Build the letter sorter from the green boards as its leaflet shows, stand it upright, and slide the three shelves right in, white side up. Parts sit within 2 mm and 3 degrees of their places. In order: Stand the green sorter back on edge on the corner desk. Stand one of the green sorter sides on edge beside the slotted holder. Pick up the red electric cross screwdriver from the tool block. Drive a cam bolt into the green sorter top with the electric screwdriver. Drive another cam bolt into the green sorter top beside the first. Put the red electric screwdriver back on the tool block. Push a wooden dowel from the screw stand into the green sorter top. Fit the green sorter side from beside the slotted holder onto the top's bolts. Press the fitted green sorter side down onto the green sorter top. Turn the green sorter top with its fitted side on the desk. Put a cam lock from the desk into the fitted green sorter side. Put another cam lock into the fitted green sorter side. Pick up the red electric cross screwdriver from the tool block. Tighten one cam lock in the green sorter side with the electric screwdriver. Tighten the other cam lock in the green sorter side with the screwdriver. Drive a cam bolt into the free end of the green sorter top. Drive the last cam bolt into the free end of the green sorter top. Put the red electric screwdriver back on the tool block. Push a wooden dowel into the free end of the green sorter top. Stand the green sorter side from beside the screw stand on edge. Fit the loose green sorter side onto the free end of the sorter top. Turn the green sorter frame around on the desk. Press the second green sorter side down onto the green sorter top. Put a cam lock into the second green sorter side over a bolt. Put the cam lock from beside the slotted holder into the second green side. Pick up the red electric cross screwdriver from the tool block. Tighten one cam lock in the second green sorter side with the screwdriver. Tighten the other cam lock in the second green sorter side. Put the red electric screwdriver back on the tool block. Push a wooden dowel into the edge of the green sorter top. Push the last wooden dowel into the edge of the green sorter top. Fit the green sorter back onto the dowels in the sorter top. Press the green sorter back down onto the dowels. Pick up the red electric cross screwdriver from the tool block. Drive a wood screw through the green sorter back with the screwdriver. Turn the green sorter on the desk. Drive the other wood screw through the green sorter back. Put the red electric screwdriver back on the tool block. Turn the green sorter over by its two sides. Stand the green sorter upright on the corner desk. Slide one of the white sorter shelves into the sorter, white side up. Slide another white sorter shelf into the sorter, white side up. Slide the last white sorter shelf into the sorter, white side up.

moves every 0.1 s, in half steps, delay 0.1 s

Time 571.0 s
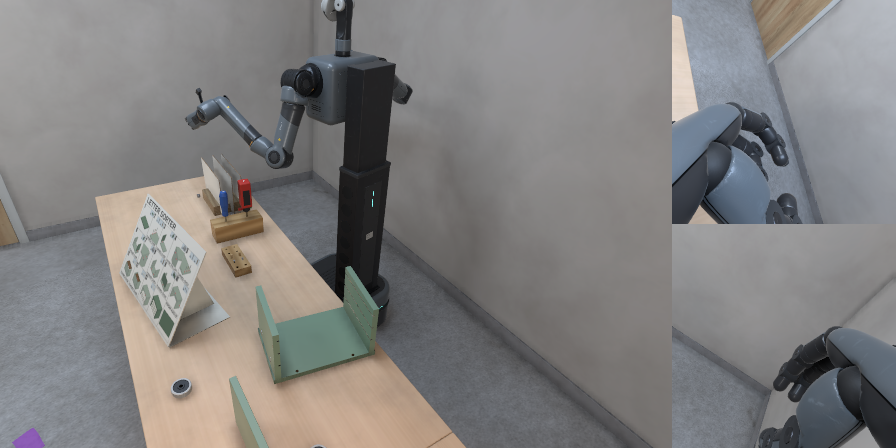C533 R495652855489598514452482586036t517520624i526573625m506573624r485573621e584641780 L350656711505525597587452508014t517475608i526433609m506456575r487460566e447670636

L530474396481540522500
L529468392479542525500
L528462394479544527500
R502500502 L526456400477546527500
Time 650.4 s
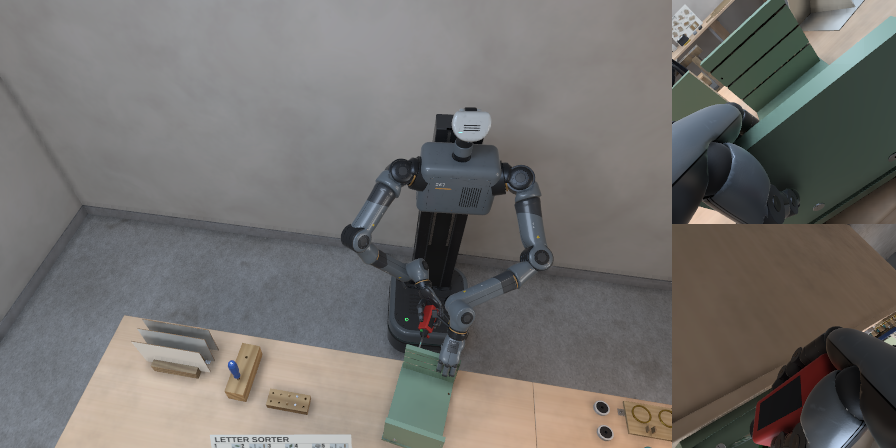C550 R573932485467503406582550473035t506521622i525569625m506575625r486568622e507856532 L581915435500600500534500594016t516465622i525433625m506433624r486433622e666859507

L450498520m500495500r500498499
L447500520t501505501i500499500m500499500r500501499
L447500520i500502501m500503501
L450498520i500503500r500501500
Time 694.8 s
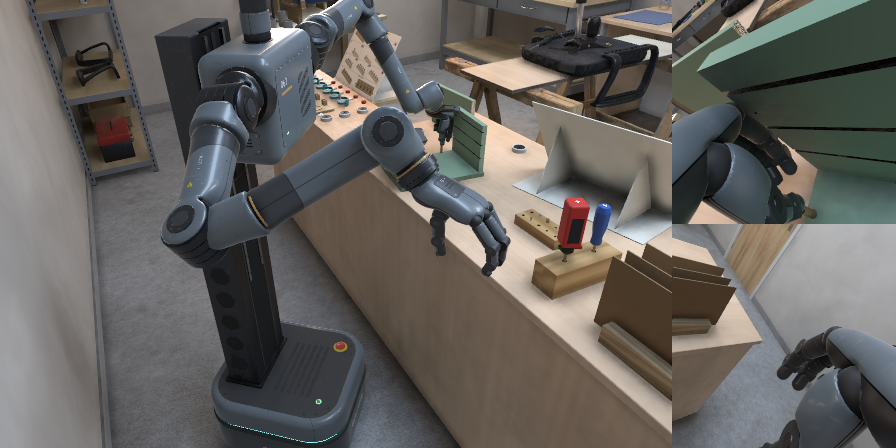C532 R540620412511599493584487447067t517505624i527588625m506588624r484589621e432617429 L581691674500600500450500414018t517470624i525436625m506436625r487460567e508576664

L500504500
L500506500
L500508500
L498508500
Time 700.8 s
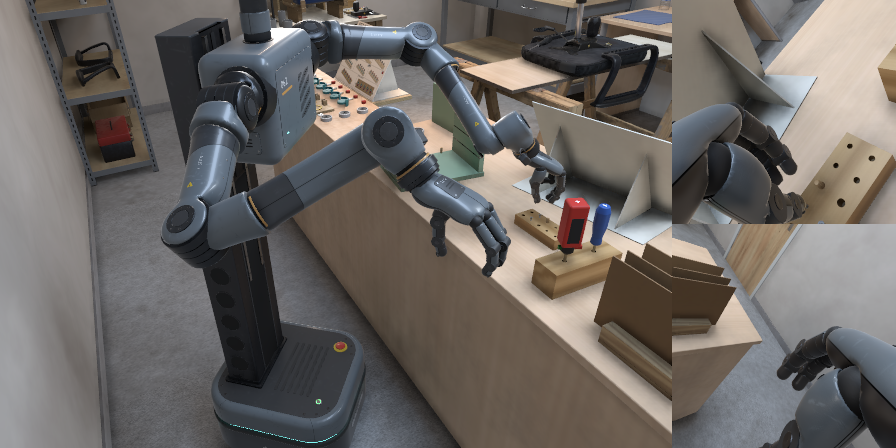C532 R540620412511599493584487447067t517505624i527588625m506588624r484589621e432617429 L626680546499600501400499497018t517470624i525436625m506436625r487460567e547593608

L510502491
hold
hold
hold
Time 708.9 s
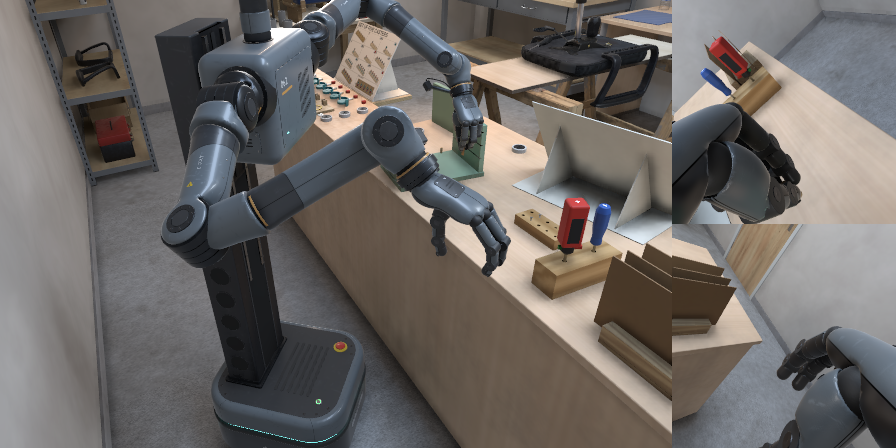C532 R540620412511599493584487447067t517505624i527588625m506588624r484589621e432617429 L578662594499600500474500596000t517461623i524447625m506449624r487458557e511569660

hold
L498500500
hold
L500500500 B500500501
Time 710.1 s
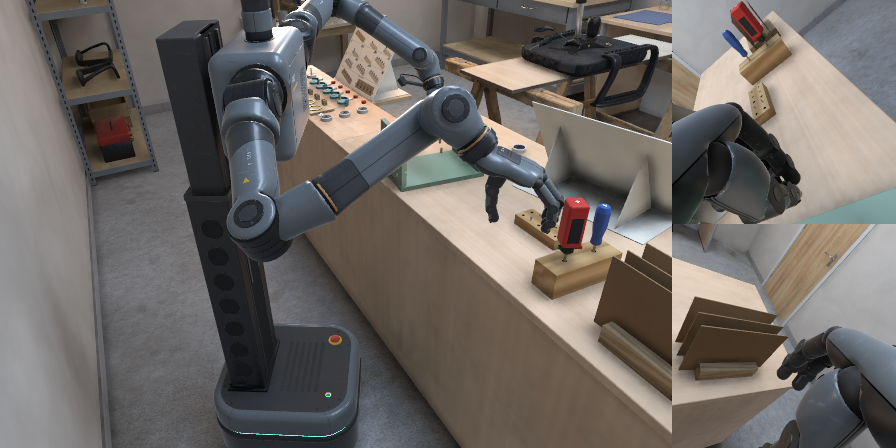C532 R570620440512599496594487468067t517505624i527588625m506588624r484589621e458617430 L565663626500600500452500588000t517461623i524447625m506449624r487458557e488569673

B500500570
B500500564
B500500555
B500500543
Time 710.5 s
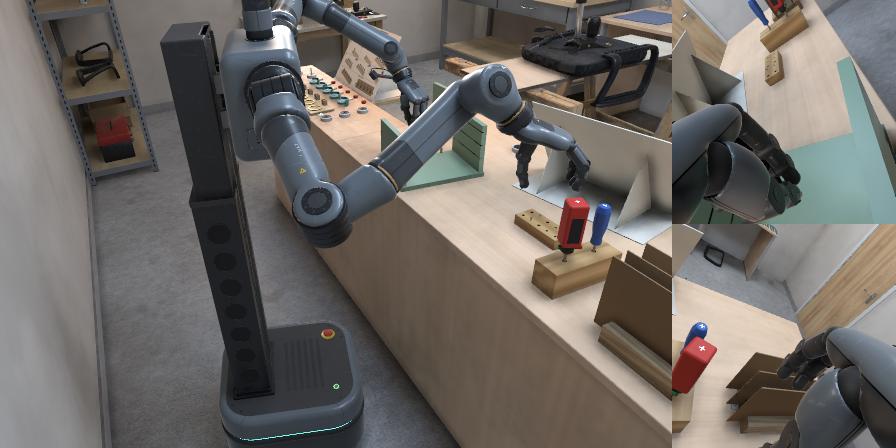C532 R592620473513599499599487490067t517505624i527588625m506588624r484589621e489617439 L545663653500600500434500575000t517461623i524447625m506449624r487458557e456569682

R499500496 L501500498 B500500530
B500500516
R499500494 L503498495
hold
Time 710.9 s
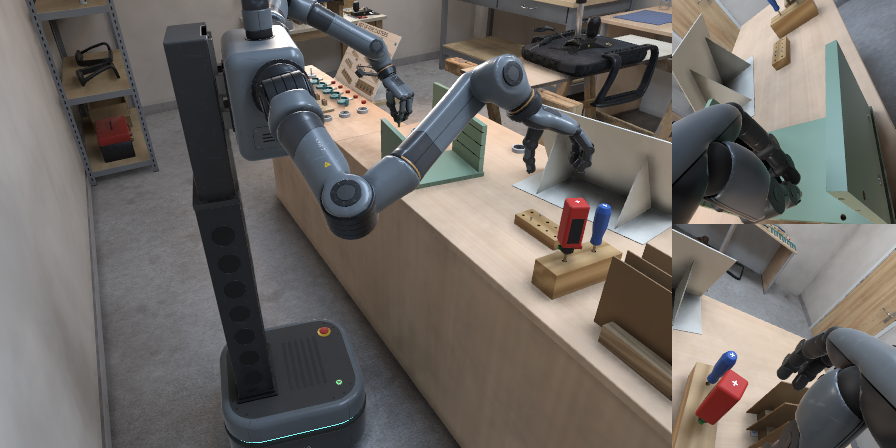C532 R597620482513599499599487496067t517505624i527588625m506588624r484589621e496617443 L539663659500600500429500570000t517461623i524447625m506449624r487458557e448569683

hold
hold
hold
hold
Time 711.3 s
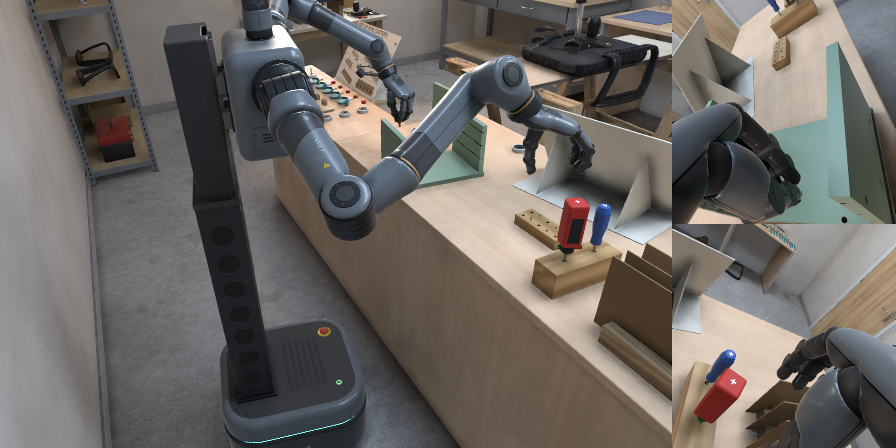C532 R597620481513599500599487496067t517505624i527588625m506588624r484589621e495617442 L540663658500600500429500571000t517461623i524447625m506449624r487458557e449569683

L500516500
L500536500
L498558500
L499574502
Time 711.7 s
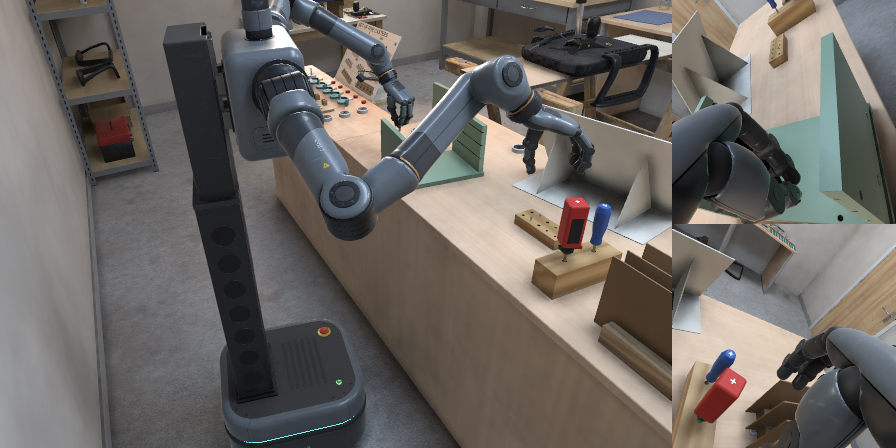C532 R597620481513599500599487495067t517505624i527588625m506588624r484589621e495617442 L540670658500600500429500571000t517461623i524447625m506449624r487458557e452572683

L497580503
L497576503
L498556500
L500534500
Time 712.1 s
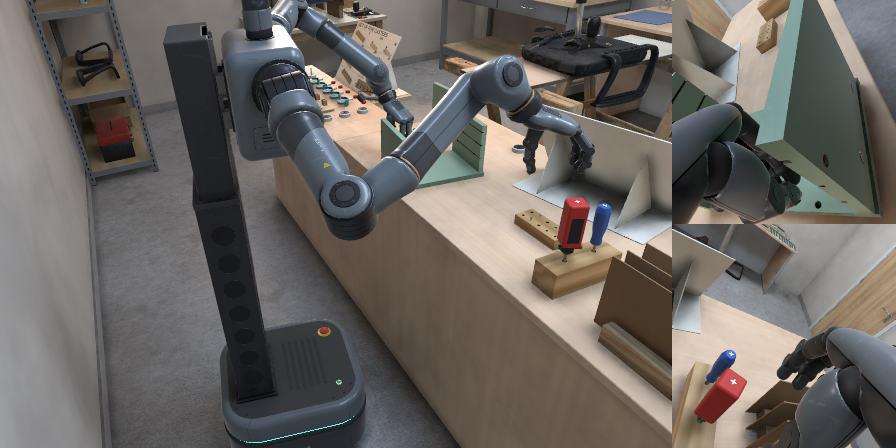C532 R597620481513599500599487496067t517505624i527588625m506588624r484589621e495617442 L539685659500600500429500571000t517461623i524447625m506449624r487458557e457578684

L500516500500498500500
hold
hold
hold
L500508502
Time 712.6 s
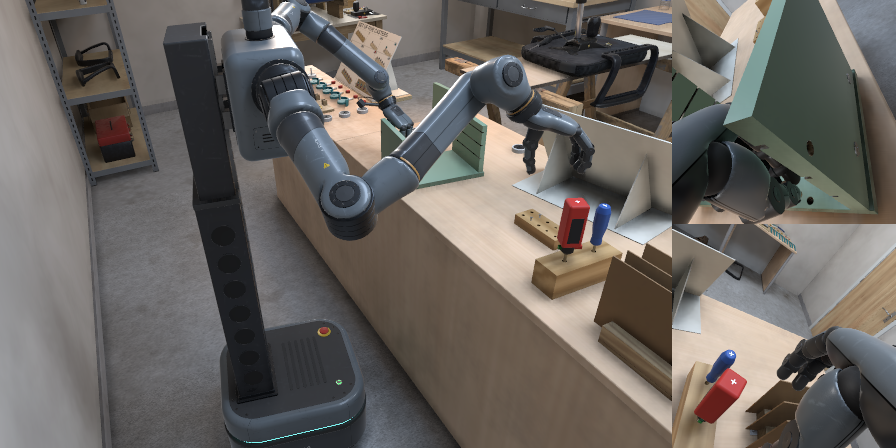C532 R597620481513599500599487496067t517505624i527588625m506588624r484589621e495617442 L539688659500600500429500570000t517461623i524447625m506449624r487458557e459580684

L500516502502500500500
L500518500e516506498
L500516500
L500508500
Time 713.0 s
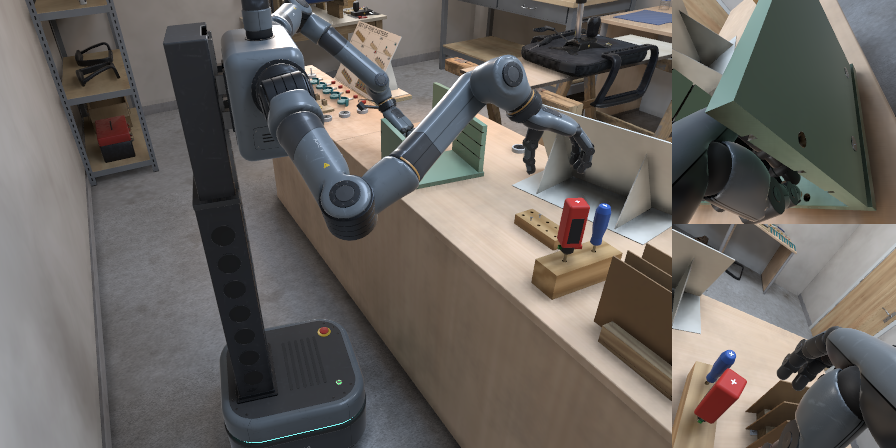C532 R597620481513599500599487496067t517505624i527588625m506588624r484589621e495617442 L539691659500600501429500570000t517461623i524447625m506449624r487458557e461581684

hold
hold
L500500500
L500502500
L500506500
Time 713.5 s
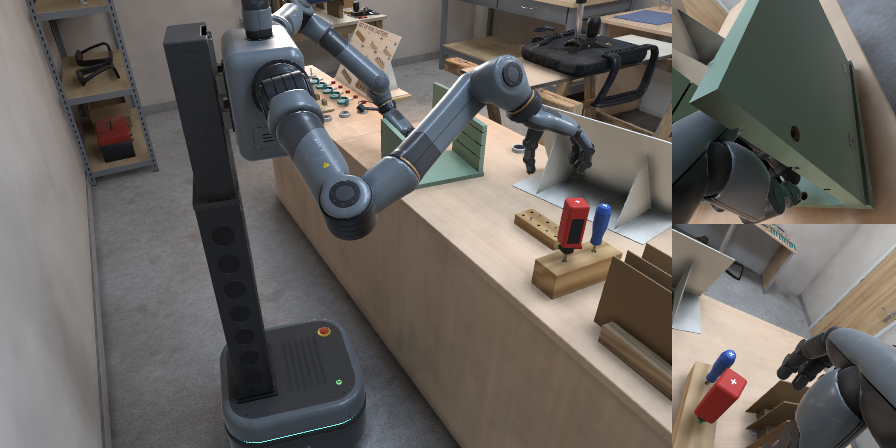C532 R597620481513599500599487496067t517505624i527588625m506588624r484589621e495617443 L539692659500600501429500570000t517461623i524447625m506449624r487458557e461582684

L500508500
L500508500
L500508500
L498508500
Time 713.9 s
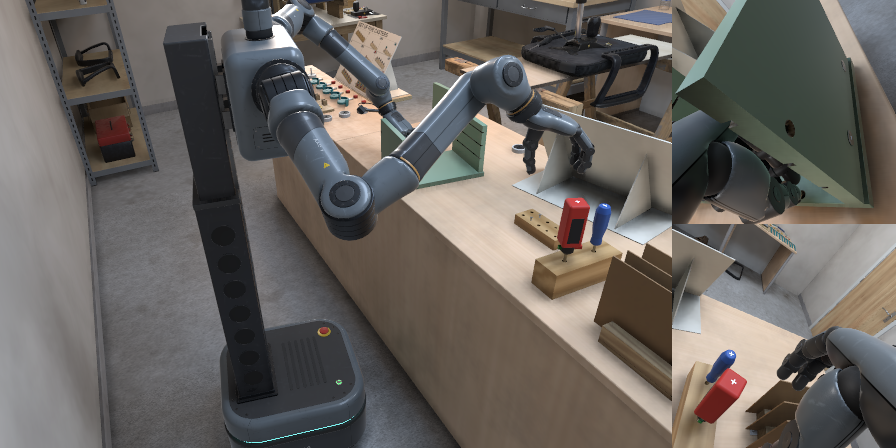C532 R597620481513599500599487496067t517505624i527588625m506588624r484589621e495617443 L540694659500600501429500570000t517461623i524447625m506449624r487458557e462583684

L500508500
L500510500
L500498500
hold
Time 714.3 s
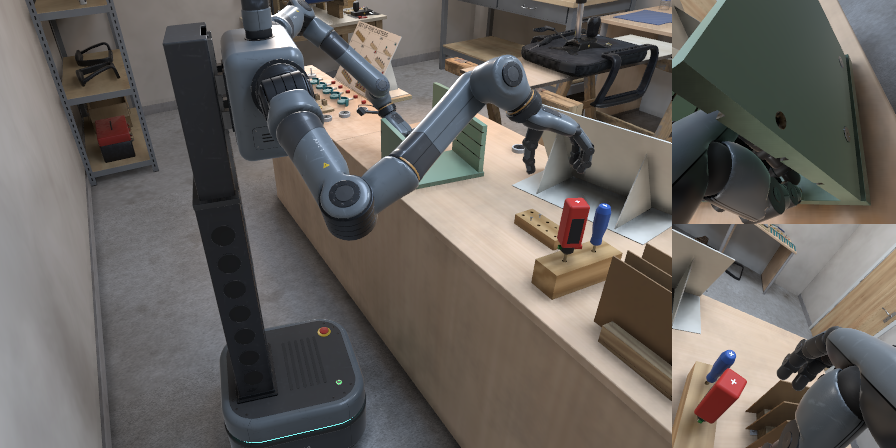C532 R597620481513599500599487496067t517505624i527588625m506588624r484589621e495617443 L539695659500600501429500570000t517461623i524448624m506449624r487458557e462584684

hold
hold
hold
hold
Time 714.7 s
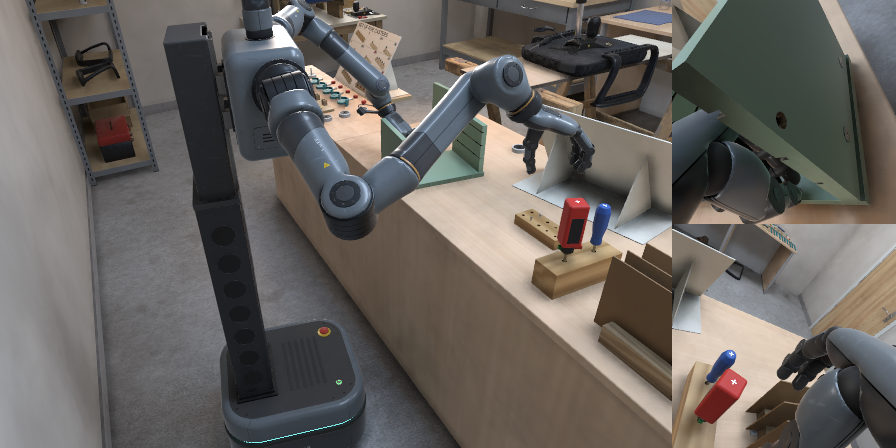C532 R597620481513599500599487496067t517505624i527588625m506588624r484589621e495617443 L539695659500600501429500570000t517461623i524447624m506449624r487458557e462584684

L500498500
L498498500
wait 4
L498494500
L499492502
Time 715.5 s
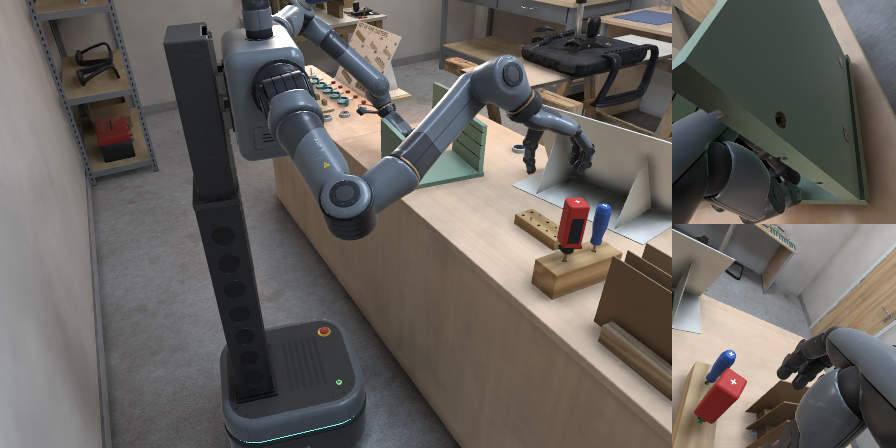C532 R597620481513599500599487496067t517505624i527588625m506588624r484589621e495617442 L539695659500600501429500570000t517461623i524447625m506449624r487458557e462584684

hold
hold
L500500500
L500504500t500495498i500505498m500503499r500499499
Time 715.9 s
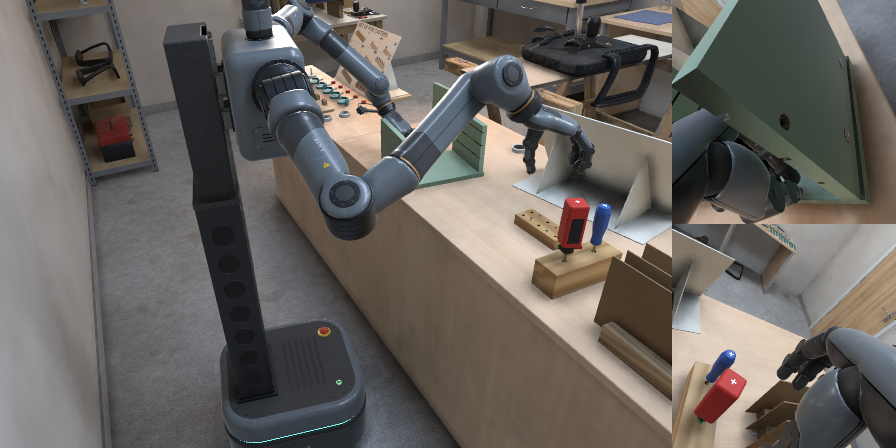C532 R597620481513599500599487496067t517505624i527588625m506588624r484589621e495617442 L539694660500600501429500570000t518459623i524447625m506450623r487458557e461583684

L500508500
L500500500
hold
hold
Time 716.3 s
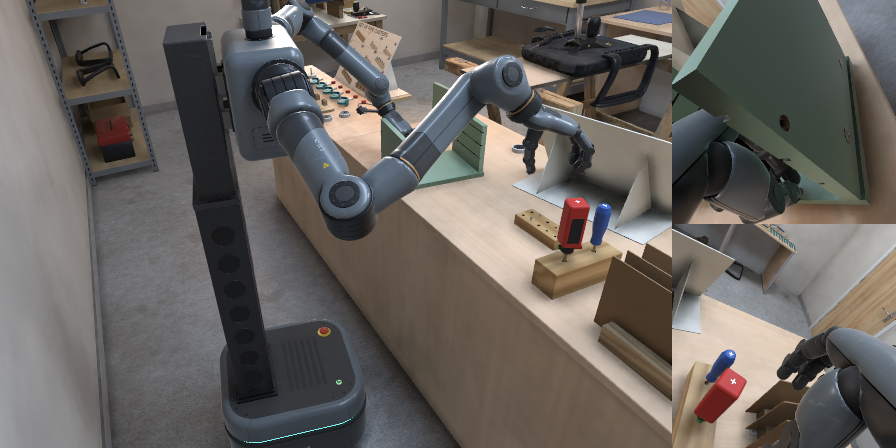C532 R597620481513599500599487496067t517505624i527588625m506588624r484589621e495617442 L539694660500600501429500570000t518459623i524449624m506452623r486457556e461583684

hold
hold
Li500502500
hold
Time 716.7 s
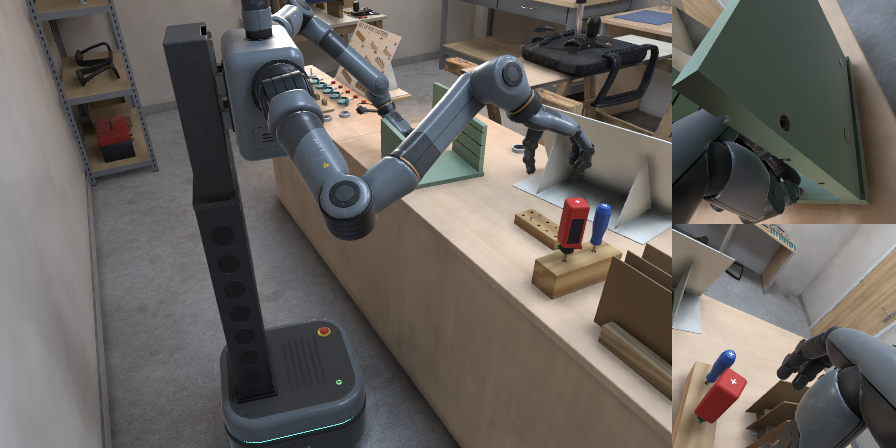C532 R597620481513599500599487496067t517505624i527588625m506588624r484589621e495617443 L539694660500600501429500570000t517459622i524450624m506452623r486457556e461583684

L500498502
L500496500
L503496497
L505498495t500498500i500501500m500499501r500500501
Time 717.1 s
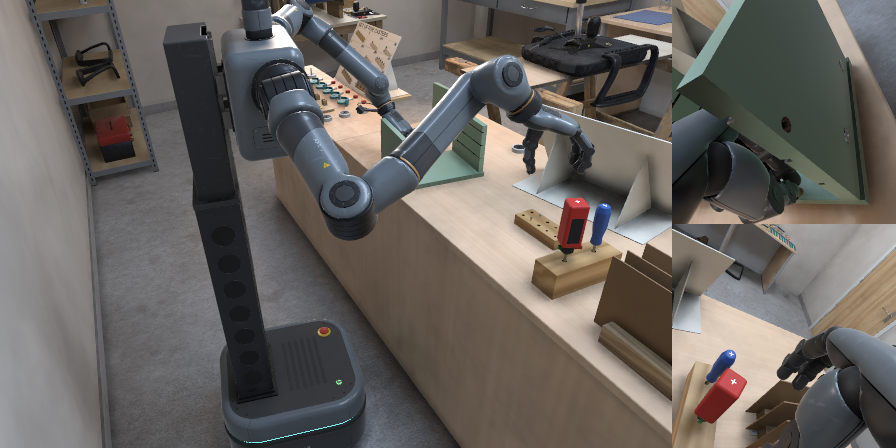C532 R597620481513599500599487496067t517505624i527588625m506588624r484589621e495617443 L539693660500600501429500570000t517458622i524450624m506453623r486457556e461583684

L502502493i500501500r500501501
L500500500t500497499i500501499
L501500498t501495498i500501499m500499500r500501501
L501500498t501495499
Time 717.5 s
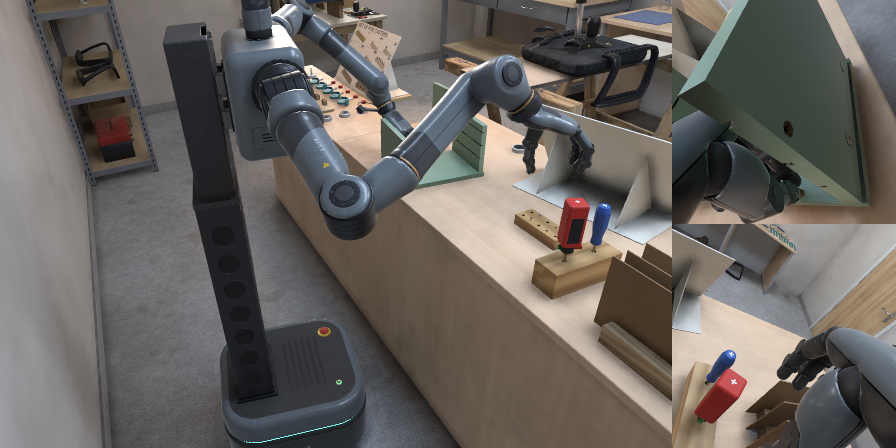C532 R597620481513599500599487496067t517505624i527588625m506588624r484589621e495617443 L539693659500600501429500570000t517459623i524450624m506453623r487458557e461583684

hold
Lm500500501
Li500503499
L501502498
Lt501499499i500500499m500496501r500500502
L501502498t501505500i501493501m500489502r500501505
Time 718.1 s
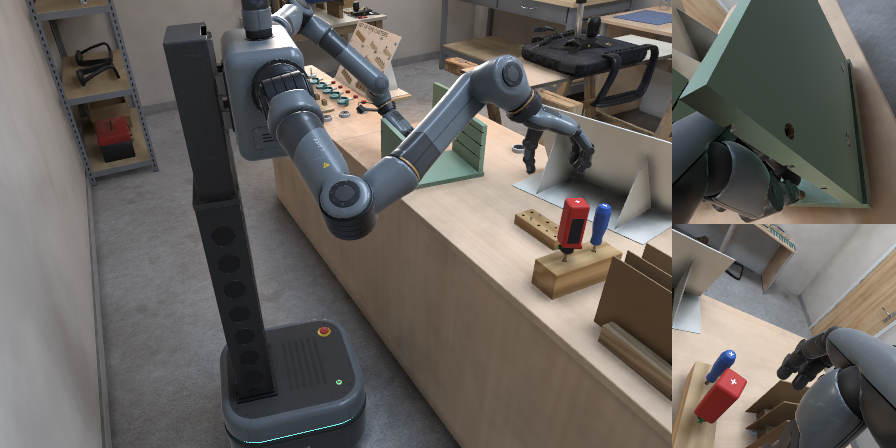C532 R597620481513599500599487496067t517505624i527588625m506588624r484589621e495617443 L539693659500600501429500570000t516459623i524449624m506453623r487458558e461582684

Lt501510500i501488501m500484502r500501505
Lt500510500i501489500m500485501r500500506
Lt500508500m500492500r500501505
Lt500503500i500497500
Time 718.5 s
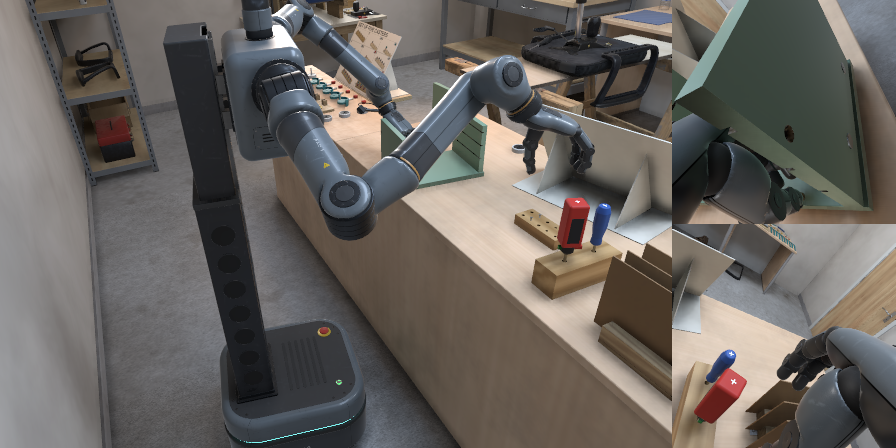C532 R597620481513599500599487495067t517505624i527588625m506588624r484589621e495617442 L540693659500600501429500570012t517467623i525439625m506439624r487459564e461583684

hold
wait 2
L500498500
L502490501
L505480503
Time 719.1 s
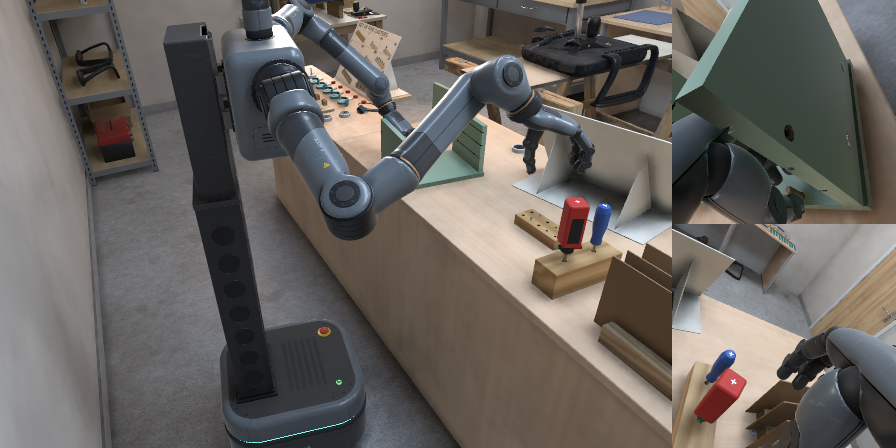C532 R597620481513599500599487496067t517505624i527588625m506588624r484589621e495617442 L539693659500600501429500570018t517471623i525436625m506436624r487460567e461582684

L509480504
L514486505
L512492505
hold
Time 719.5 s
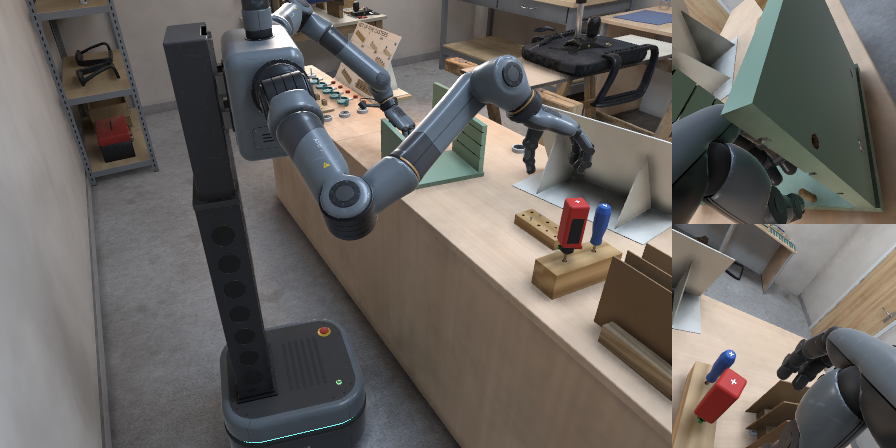C532 R597620481513599500599487496067t517505624i527588625m506588624r484589621e495617443 L542689660500600501429500570018t517471623i525436625m506436624r487460567e461581684

hold
hold
L503500487
L504502476
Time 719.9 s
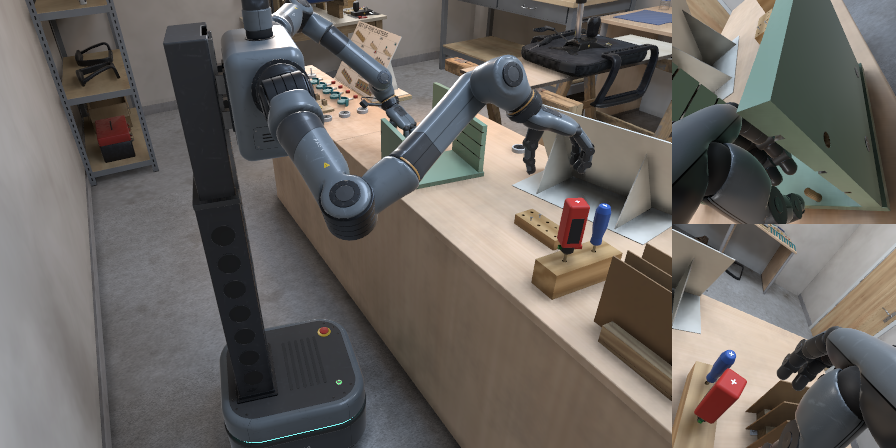C532 R597620481513599500599487496067t517505624i527588625m506588624r484589621e495617443 L542689660500600501429500570018t517471623i525436625m506436624r487460567e462581684

L503506481
L501512489
hold
hold
